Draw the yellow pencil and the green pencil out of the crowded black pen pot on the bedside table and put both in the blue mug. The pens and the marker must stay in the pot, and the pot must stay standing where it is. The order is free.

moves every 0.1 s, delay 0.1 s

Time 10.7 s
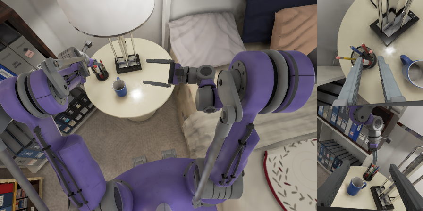C569 R489651344405521523514463592080e546560279 L416697387507586551593513465030e440581284

L502522512
L502526514
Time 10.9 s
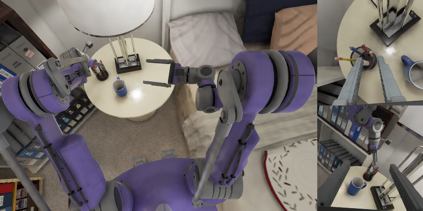C569 R489651344405521523514463592080e546560279 L417701390506586551593514465030e439585287

L502525513
L502519510
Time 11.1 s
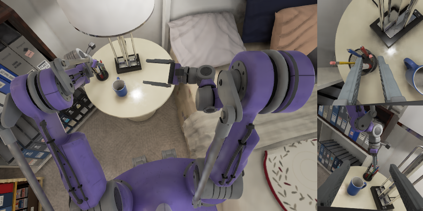C569 R489651344405521523514463592080e546560279 L417705392506586551593514465030e439588288

L501511506
hold
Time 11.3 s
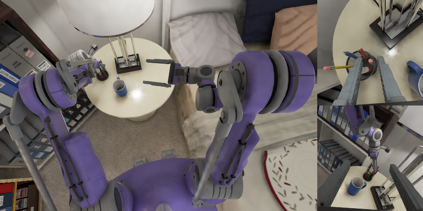C569 R489651344405521523514463592080e546560279 L418710394506586551593514465030e439593292

hold
L500499500500500501470
